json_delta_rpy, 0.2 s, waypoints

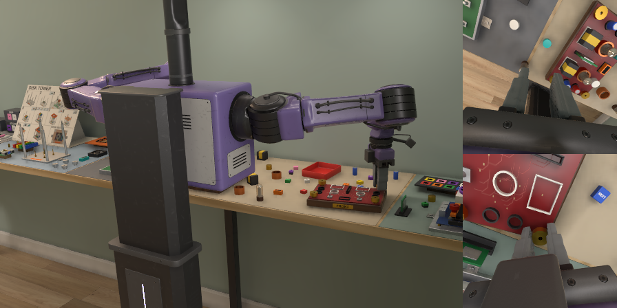R 501 -389 46, 0 0 -100, 78 62 0, 22. L 385 289 182, 0 0 -100, 32 -95 0, 32. Base. Camera -993 -823 600, 80 53 -28, 53 -84 -5

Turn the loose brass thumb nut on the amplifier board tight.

{"right": {"position": {"x": -0.4, "y": -1.2, "z": -0.1}, "rotation": {"roll": 0.0, "pitch": 0.0, "yaw": -39.0}, "grip": 0.00}, "left": {"position": {"x": 0.0, "y": -0.2, "z": 0.0}}}
